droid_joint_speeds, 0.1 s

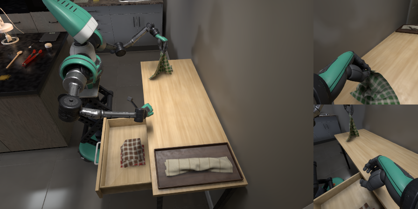R joints 24 97 -42 106 147 -54 -42, 359 -312 989, -32 48 -82, 81 59 3, 30, tips 15 25 124, 21 70 126, 4 69 125, -13 70 122, -27 71 109. L joints 45 29 -5 91 63 -87 -2, 573 217 1104, -1 -39 -92, -90 40 -16, 0, tips 15 -38 124, 23 -50 126, 4 -48 125, -13 -47 122, -28 -49 110. Torso joints 318. Base. Camera 354 -1139 1863, 9 71 -70, 99 -12 0

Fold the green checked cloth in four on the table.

[0.01, -0.11, 0.01, -0.06, 0.26, 0.10, 0.36, 0.69, 0.000, 0.000, 0.000, 0.000, 0.000, 0.000, 0.000, 0.000, 0.000, 0.000, 0.000, 0.000, 0.000, 0.000, 0.000, 0.01, -0.07, 0.10, 0.31, 0.01, -0.07, 0.52, 1.00, 0.000, 0.000, 0.000, 0.000, 0.000, 0.000, 0.000, 0.000, 0.000, 0.000, 0.000, 0.000, 0.000, 0.000, 0.000, 0.000, 0.000, 0.000, 0.00]
